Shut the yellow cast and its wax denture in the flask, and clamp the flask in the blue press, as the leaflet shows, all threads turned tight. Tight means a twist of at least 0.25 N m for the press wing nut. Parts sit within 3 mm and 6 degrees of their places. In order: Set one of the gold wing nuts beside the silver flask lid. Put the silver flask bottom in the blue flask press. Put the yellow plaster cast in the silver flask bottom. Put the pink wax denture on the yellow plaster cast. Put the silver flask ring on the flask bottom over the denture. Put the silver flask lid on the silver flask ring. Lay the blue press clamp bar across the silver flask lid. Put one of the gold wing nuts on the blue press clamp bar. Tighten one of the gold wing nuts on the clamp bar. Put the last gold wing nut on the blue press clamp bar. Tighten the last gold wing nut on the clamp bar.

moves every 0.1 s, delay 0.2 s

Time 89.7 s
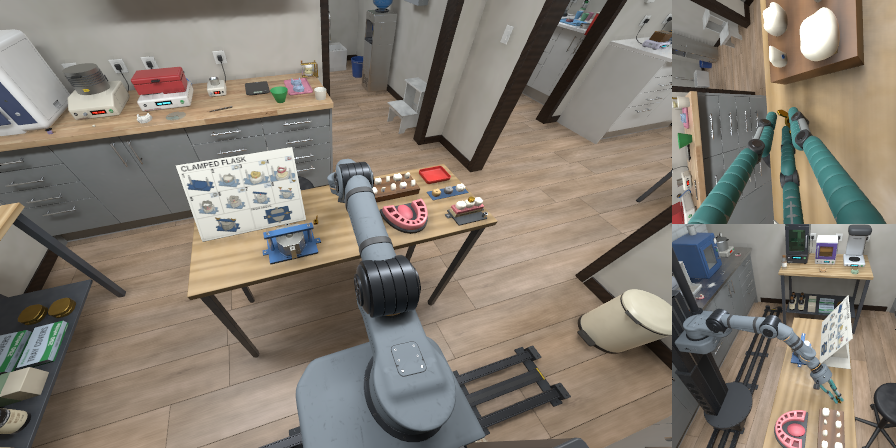C549 R513694476514569571578536449023e513604380

R463482457
R461484455
R461485455
R462485456
R462485456
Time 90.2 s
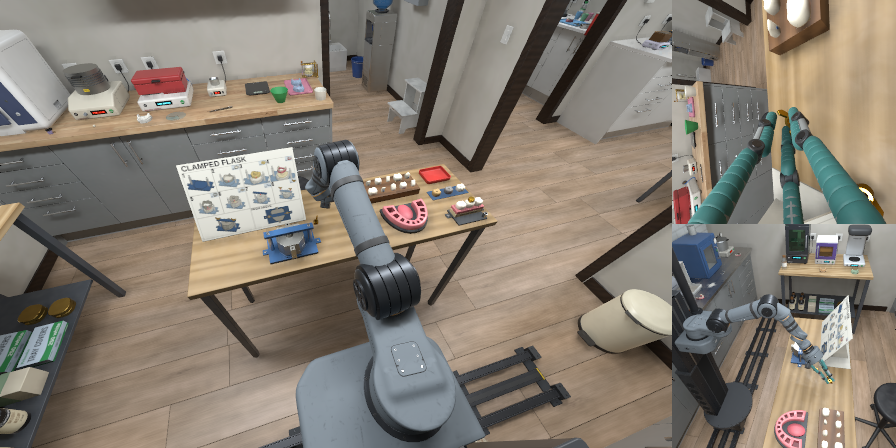C549 R493682453514569571578537449023e497582368

R462485456
R461484456
R461484456
R461485455
R461485455
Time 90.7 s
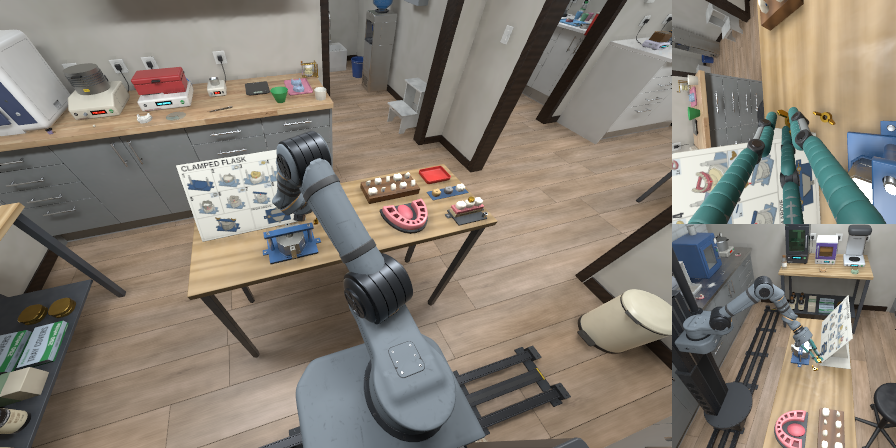C549 R475674431514569571578537449023e485573356

R461484456
R461484456
R461485456
R463487458
R466491462
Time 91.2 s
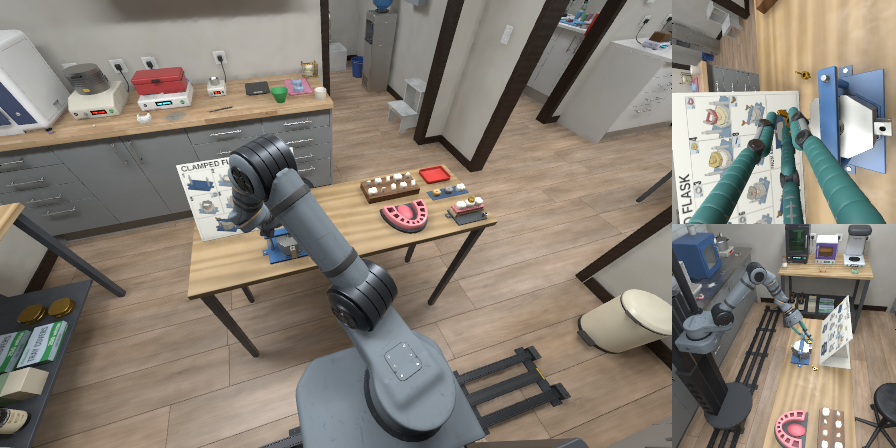C549 R454665407514569571578537449023e471564337

R475499471
R483505481
R491507490
R495506495
hold
